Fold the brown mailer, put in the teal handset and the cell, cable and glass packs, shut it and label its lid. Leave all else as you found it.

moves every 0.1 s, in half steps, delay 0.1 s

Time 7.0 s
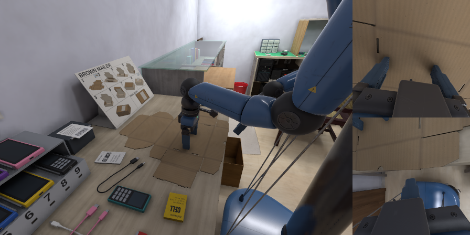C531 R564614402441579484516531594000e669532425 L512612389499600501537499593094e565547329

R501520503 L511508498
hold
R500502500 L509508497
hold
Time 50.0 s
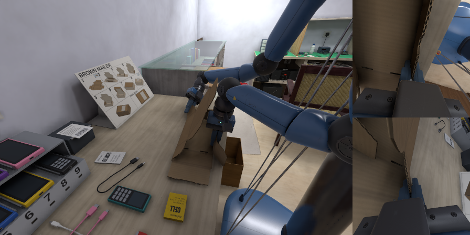C531 R512607439457558430425434491007e595544433 L536609379489599503596512476007e581548308

R501502498484516473500
R502502497484516473500
R505500496486518474500
R505500496488522475500
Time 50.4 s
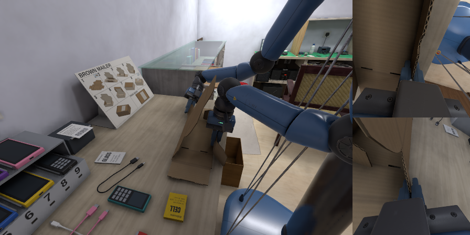C531 R512607439463559428413452506008e592543435 L536609379489599503596511475007e581548307

R505500496488524475500
R504500493488526475500
R503500492488528475500
R504502491488530475500
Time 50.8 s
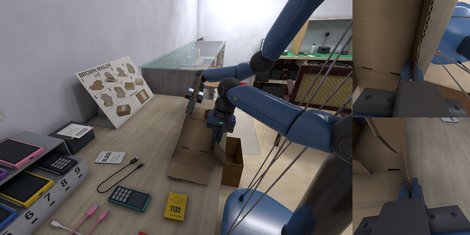C531 R513606439464560429407473524009e593543435 L536608378490599504596511475007e582548307

R505502489489532476500
R506502487489534476500 L498502506499496502500
R508504484489538476500 L497502508
R506504487492540476500
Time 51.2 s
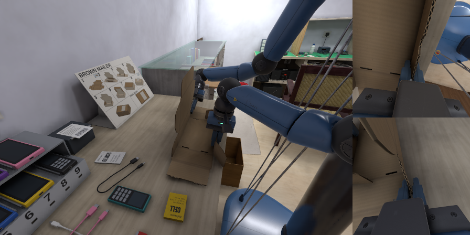C531 R515606438463563431409492541007e597545431 L536608378490599504596511476007e582548307

R507504490494536477500
R506504492497532479500
R506502492500530478500
R504502491500530478500
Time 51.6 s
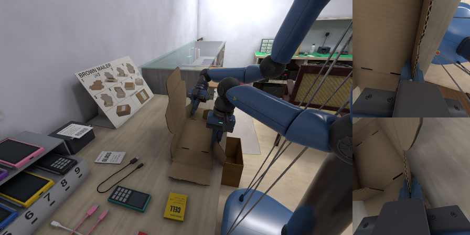C531 R516606437458566438421507561007e601547427 L536609378489599503597511477007e581548308

R504502491502528479500
R504502491504528479500
R503502492504528479500
R503500492506528480500
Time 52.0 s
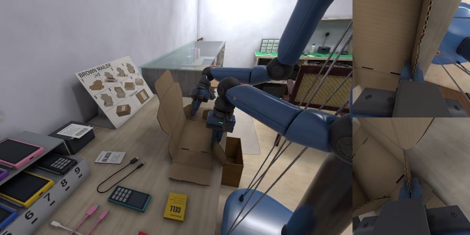C531 R517607435457575449441519578007e607548422 L536609378489599503597511477007e581548308

R506500492508530481500
R504500491508530484500
R502500489510528485500
R502500489512528486500
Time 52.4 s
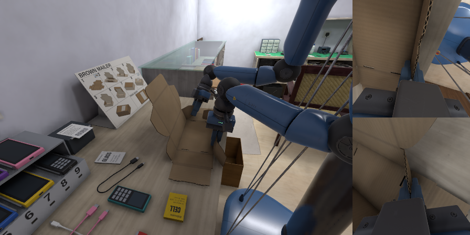C531 R517607433458583464464521591007e613549418 L536609379489599503597511477007e581548308

R501502491510526488500
R500502493507516493500
hold
R500502500
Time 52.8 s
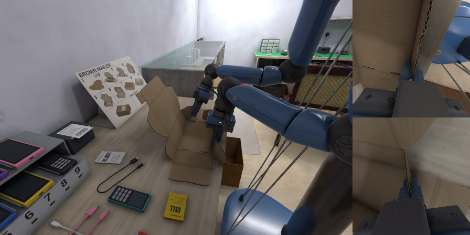C531 R518607432459588475480518596007e615549416 L536609379489599502597511477007e581548308

hold
R500502500501500498506
hold
hold
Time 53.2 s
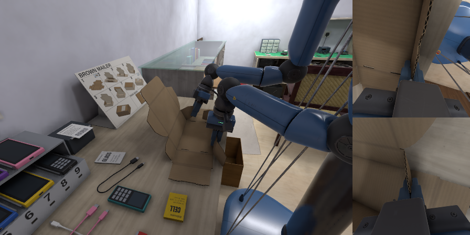C531 R518607432459588475481518596007e615549416 L536609379489599502597511477007e581548308

hold
hold
hold
R498500499501500498500
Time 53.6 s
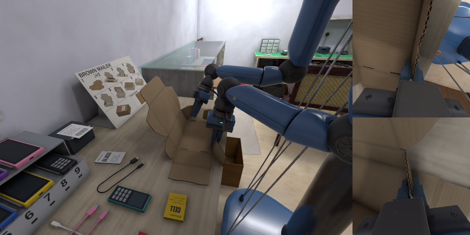C531 R518607432459588475481518596013e615549416 L536609379489599503596511476007e581548308

R498500496505506489500
R497500493508514477500
R498500489510516471500
R498500489511518469500
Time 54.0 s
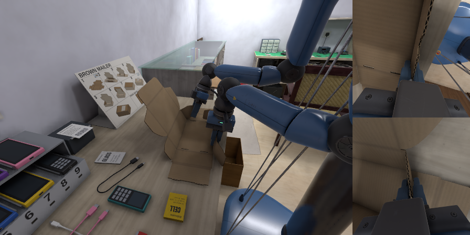C531 R517607431469593482489516598013e610548417 L536609379489599503596511476007e581548308

R497498491512520472500
R497498491510520473500
R498500492510520473500
R498500492509522475500
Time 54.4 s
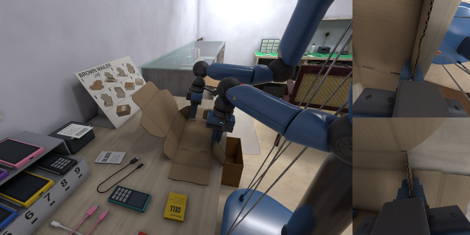C531 R517607429488599493507508599013e601547418 L536609379489599503596511476007e581548308

R498500489511522476500
R498500489511522476500
R498500492508526477500
R498500492507528478500
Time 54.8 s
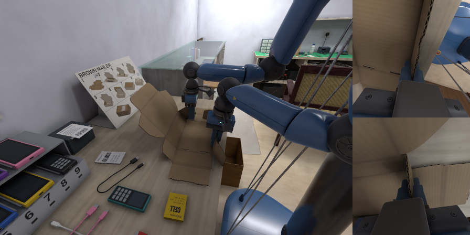C531 R516607427506600501525497597013e591545418 L536609379489599503596511476007e581548308

R497500491509526479500
R498500492508524481500
R498500496505516489500
hold
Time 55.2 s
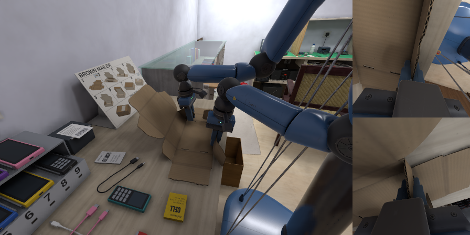C531 R516607426521598504541487590013e584542418 L536609379489599503596511476007e581548308

hold
R500498500497498493500
R500496500496498488500
R497496501495500485500
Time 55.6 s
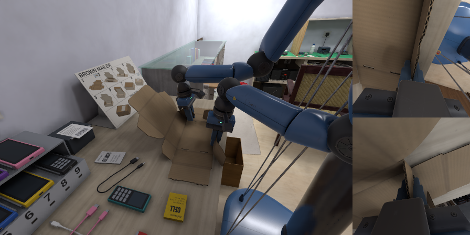C531 R516607425526597504542485590013e579541418 L536609379489599503596511476007e581548308

R498496503495500485500
R498494503495498485500
R498494503497498486500
R499496502498500492500
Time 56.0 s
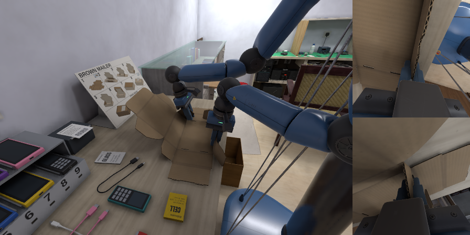C531 R516607426535594501540484590013e574538419 L536609379489599503596511476007e581548308

R502498501499500497500
hold
hold
hold
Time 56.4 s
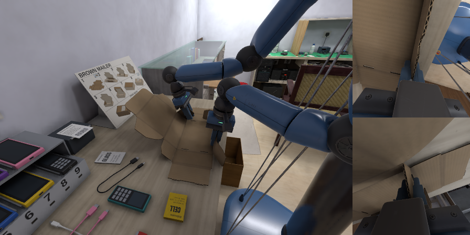C531 R516606426539592500539483590013e571536420 L536609379489599503596511476007e581548308

R498500499500500500487
hold
hold
hold
hold
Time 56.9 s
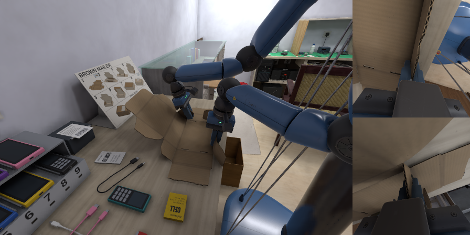C531 R516606426539592501539483591007e571536419 L535609379489599502596511476007e581548308

hold
hold
hold
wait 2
R502502497501502513500
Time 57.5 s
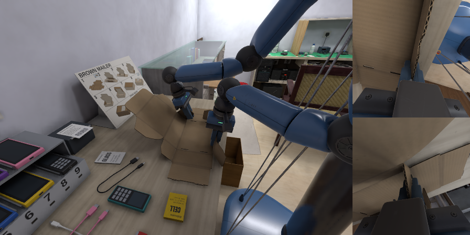C531 R516606426539592502538482591007e571536419 L535609379489599502596511476007e581548308

R506506494502502526500
R508508496503502531500
R508508496504502534500
R508508496504502534500
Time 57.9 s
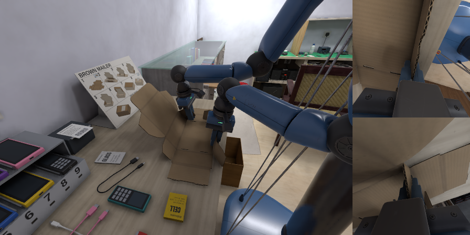C531 R517608426522597506541485590007e581541418 L536609379489599502596511476007e581548308

R505510496504500534500
R502510497504500534500
R501510498504502534500
R501508498505502532500
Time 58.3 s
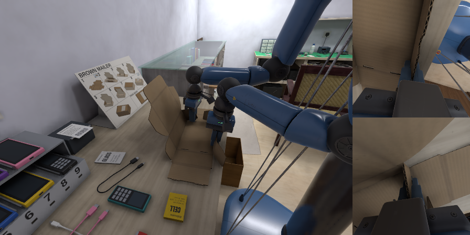C531 R518610426497599512544491589007e598547416 L536609379489599502596511476007e581548308

R501506498505500529500
R501506498502500526500
R501506498501500520500
R500504500500500512500
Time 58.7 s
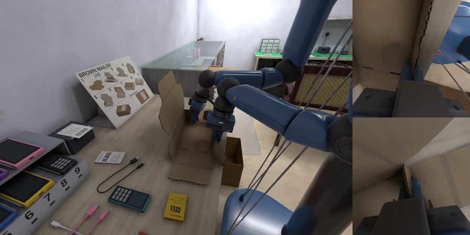C531 R518611426477596516546496589007e611548415 L536609379489599502596511476007e581548308

R500510500
R500512500
R500514500
hold
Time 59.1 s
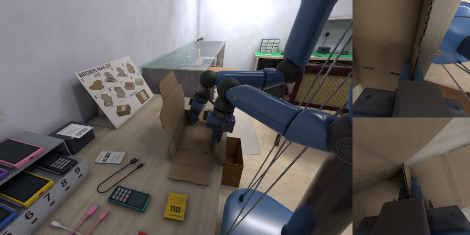C531 R518611426476596516545496589007e612548415 L536609379489599502596511476007e581548308

hold
L500500500503500499540
L499500502503500499540
L500500500503500499540
L500500500503500499540
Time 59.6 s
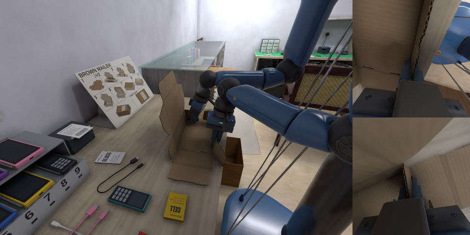C531 R518611426477596516545496589007e612548415 L536609379489599503596512476012e581548308

hold
hold
hold
hold
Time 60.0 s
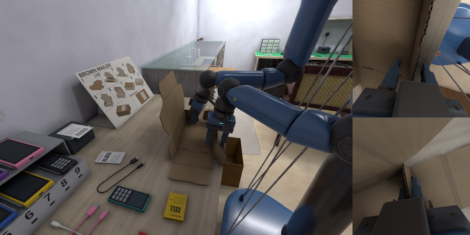C531 R518611426477596516545496589007e612549415 L536609379489599504596512476049e581548307

L499498497
L497498476
L492500454
L493498445
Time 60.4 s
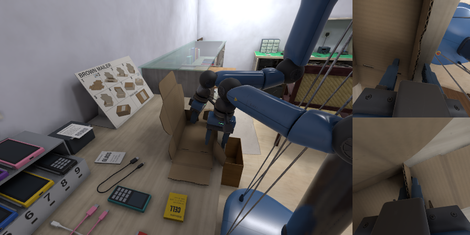C531 R518611426476596516545496589007e612549415 L535609377489599504596512476052e583548306

L494496443498498499500
L494496448
L490496453
L475498462498498499500
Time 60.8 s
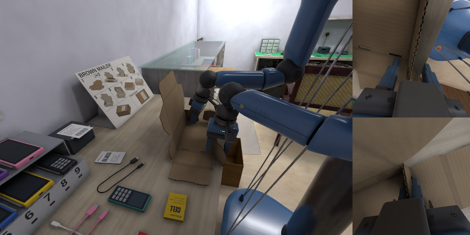C531 R518611426476596516545496589007e612549415 L534608364490599504597511477052e589547300

L460498474498498496500
L454498486497500493500
L449500497497500493500
L450500510497500491500
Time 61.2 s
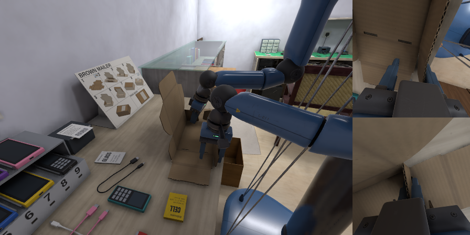C531 R518611426476596516545496589007e611549415 L527607358493600503597508478052e590547303

L452500521498500489500
L459498533498500492500
L468494541499500494500
L481494547498500496500
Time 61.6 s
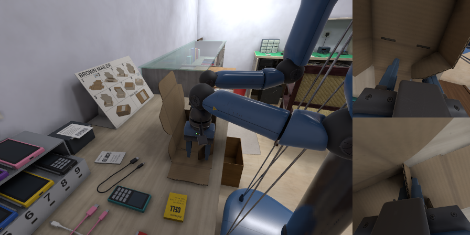C531 R518611426476596516545496589007e612549415 L516608362500600501597500478052e580549313

L495494552498500496500
L512494551499500494500
L526496548500500493500
L537500541499500490500
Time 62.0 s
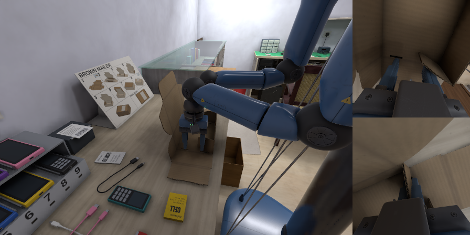C531 R518611426476596516545496589007e612549415 L516606374504600499597496477052e571548321

L540504534498500492500
L526504519499498494500
hold
hold
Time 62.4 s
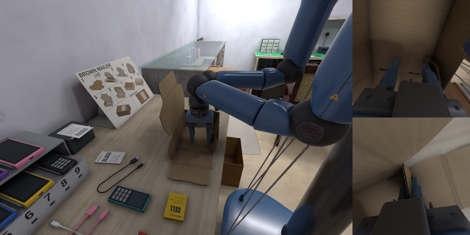C531 R518611426476596516545496589007e612549415 L523607380509600498597491478052e571548322

hold
hold
hold
L499502502
hold
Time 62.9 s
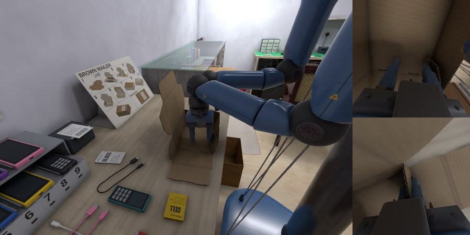C531 R518611426476596516545496589007e612549415 L523607380509600498597491478052e571548322

hold
hold
L468498498507500504460
L437496494515500510460
